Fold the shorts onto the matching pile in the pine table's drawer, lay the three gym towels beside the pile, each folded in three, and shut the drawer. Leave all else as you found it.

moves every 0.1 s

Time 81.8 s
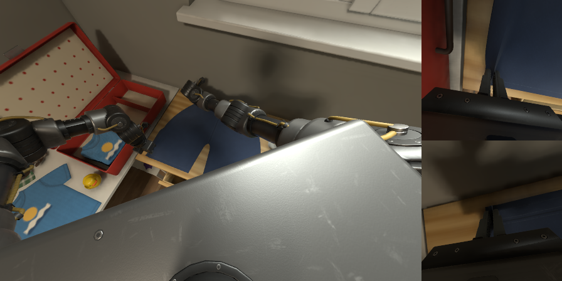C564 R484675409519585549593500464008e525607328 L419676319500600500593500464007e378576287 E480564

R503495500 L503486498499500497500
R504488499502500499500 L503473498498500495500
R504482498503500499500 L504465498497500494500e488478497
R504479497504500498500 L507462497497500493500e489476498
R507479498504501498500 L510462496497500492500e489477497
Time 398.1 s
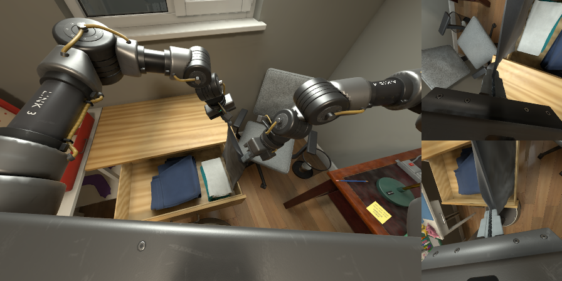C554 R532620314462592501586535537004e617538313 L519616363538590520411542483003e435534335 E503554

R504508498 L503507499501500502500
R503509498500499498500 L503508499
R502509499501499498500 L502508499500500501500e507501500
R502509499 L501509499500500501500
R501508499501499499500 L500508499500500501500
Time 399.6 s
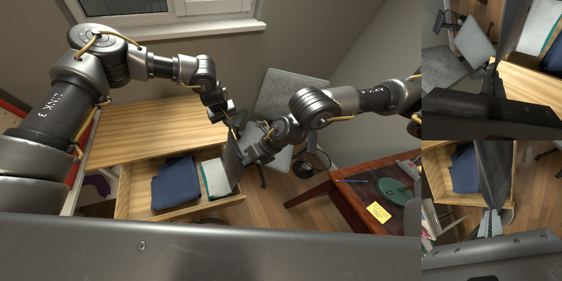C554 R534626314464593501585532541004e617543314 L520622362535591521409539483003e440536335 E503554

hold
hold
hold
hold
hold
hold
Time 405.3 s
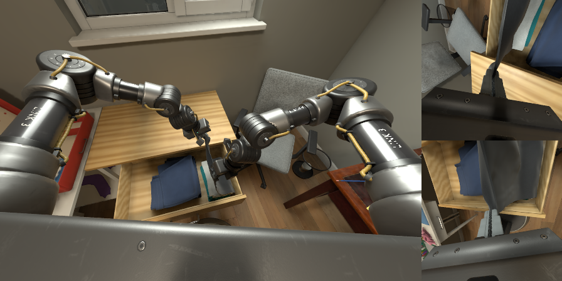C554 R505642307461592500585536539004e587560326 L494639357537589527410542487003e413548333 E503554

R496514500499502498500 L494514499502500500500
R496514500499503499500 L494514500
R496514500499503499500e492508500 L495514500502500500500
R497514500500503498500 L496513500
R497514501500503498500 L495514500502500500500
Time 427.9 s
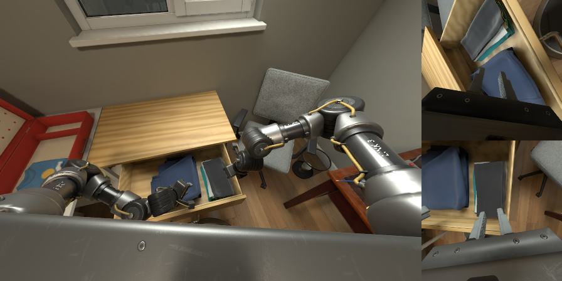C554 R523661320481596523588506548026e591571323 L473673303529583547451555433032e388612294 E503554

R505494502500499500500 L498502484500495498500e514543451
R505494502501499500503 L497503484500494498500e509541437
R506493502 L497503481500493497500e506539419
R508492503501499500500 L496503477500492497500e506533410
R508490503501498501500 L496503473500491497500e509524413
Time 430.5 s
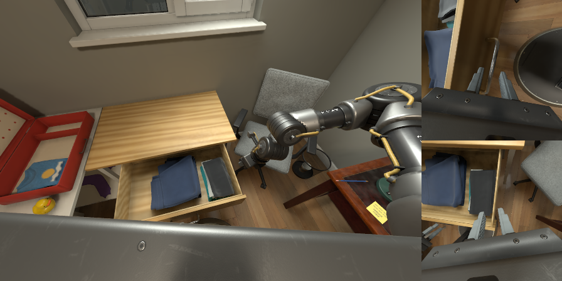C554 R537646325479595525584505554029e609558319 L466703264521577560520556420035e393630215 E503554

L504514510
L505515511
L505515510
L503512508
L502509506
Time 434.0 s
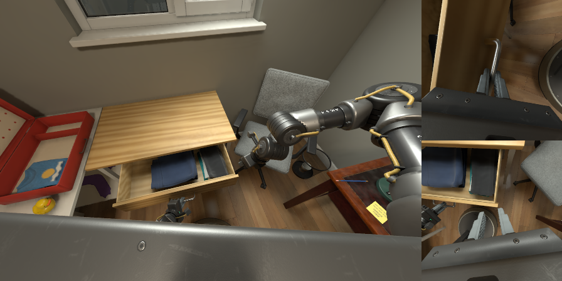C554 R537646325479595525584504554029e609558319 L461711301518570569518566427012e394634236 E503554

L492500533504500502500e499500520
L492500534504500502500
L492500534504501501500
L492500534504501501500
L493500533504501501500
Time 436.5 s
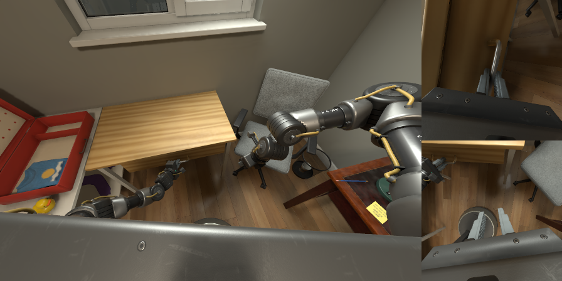C554 R537646325479595525584505554029e609558319 L446711360515554583514582445012e402634268 E503554

hold
hold
L500500503
L500500504
L500500505
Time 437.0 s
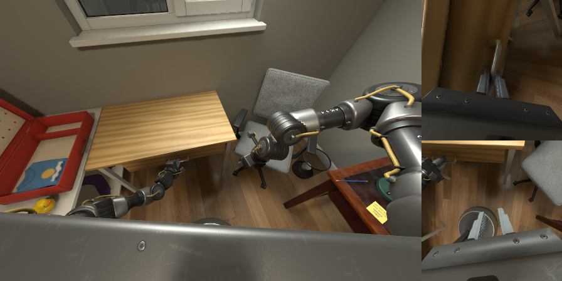C554 R537646325479595525584505554029e609558319 L446711361515553583514582445012e402634268 E503554

L500500505
L499500506
L499500507
hold
hold
L500500504501500500510
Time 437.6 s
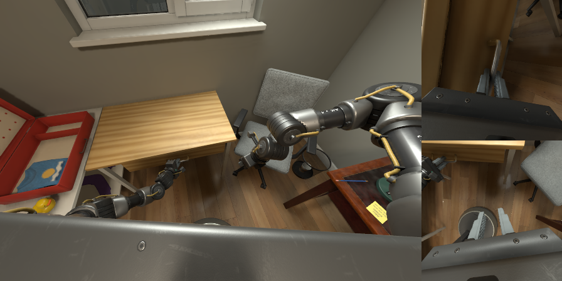C554 R537646326479594525584504554029e609558319 L446711362515553583514582445012e402634269 E503554

L500500502501500500520
L501500501
L501501499
hold
L499499497
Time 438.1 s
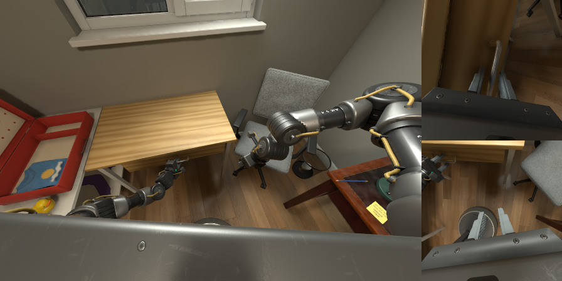C554 R537646325479595525584505554029e609558318 L446711361515553584514583446032e402634268 E503554

L499497494
L498494489
L497490482
R500500500 L495486478500500500503
L496485476499501500500
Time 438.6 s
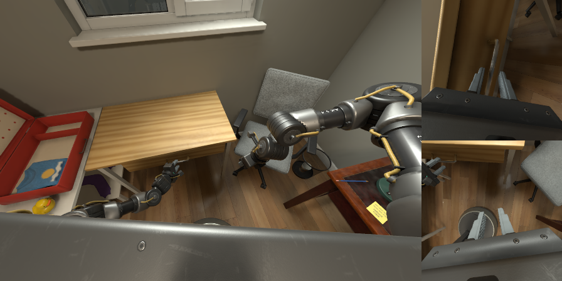C554 R537646325479595525584505554029e609558318 L445706353515553583514582445033e396633263 E503554

L496483477498500500505
L496484477497500499500
L496484476497500499503
L496484476497500499500e479489490
L497483476496500499503
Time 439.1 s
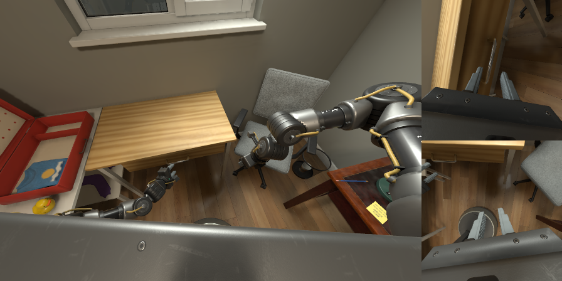C554 R537646325479595525584505554029e609558318 L443697341515558580515579440043e385628256 E503554

L497483478496500499500
L497483478497500499503
L496483477497500499500
L497482477496500499503
L497482478496500499500
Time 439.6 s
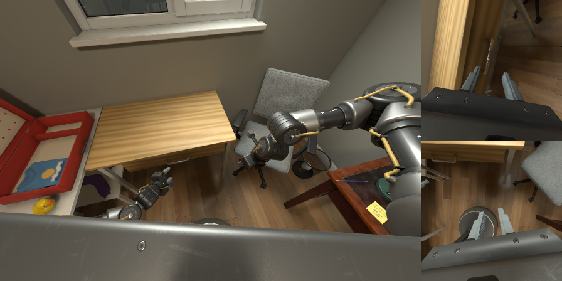C554 R537646325479595525584505554029e609558318 L441689330516562576516575436049e376622250 E503554

L497482479497500499500
L498485482498500499500
L499489488498500499500
L499494494
hold
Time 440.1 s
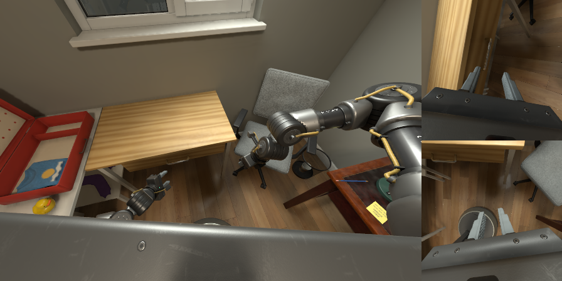C554 R537646325479595525584505554029e609558318 L440682322517565574517572432049e371619247 E503554

hold
hold
hold
hold
hold
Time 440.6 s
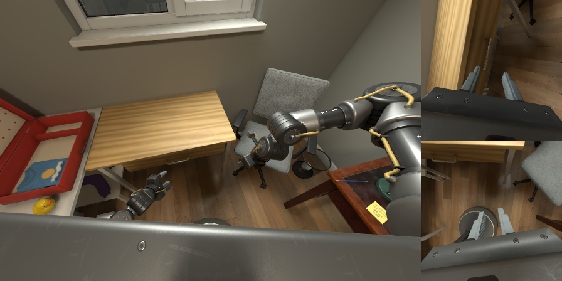C554 R537646325479595525584505554029e609558318 L440682322517565574517572432049e371619247 E503554

hold
hold
hold
hold
hold
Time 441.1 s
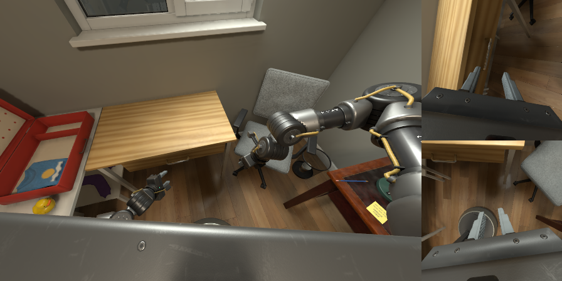C554 R537646325479595525584505554029e609558318 L440682322517565574517572432049e371619247 E503554

done
